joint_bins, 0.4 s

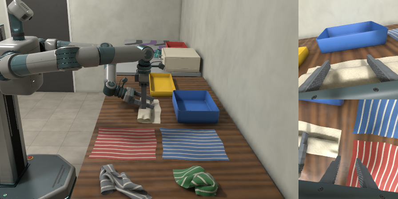R joints 107 31 -109 61 -73 88 28, 759 -309 128, 0 0 -100, -1 -100 0, 45. L joints 90 2 -116 88 -164 77 113, 809 -75 40, 95 -1 -32, -1 -100 0, 109. Torso joints 569. Base. Camera 754 -1606 676, 2 93 -37, 100 -2 2

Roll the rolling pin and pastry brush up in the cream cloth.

128 128 128 128 128 128 128 89 127 127 128 123 127 124 127 218 128 128 128 128
